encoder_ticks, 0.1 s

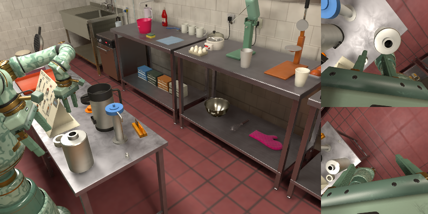R joints 115 57 -79 94 -127 122 -16, 512 -317 459, 32 9 -94, 24 -97 -1, 110. L joints 106 33 -89 111 -118 113 22, 416 110 311, 2 0 -100, -34 -94 0, 40. Torso joints 369. Base. Camera 927 -918 925, -8 85 -52, 100 5 -6
3359,2691,1152,3118,608,3439,1861,110,3250,2421,1038,3314,704,3338,2293,40,369,0,0,2048

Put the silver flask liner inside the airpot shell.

3360,2691,1151,3119,608,3440,1861,110,3249,2419,1037,3314,703,3338,2294,40,369,0,0,2048
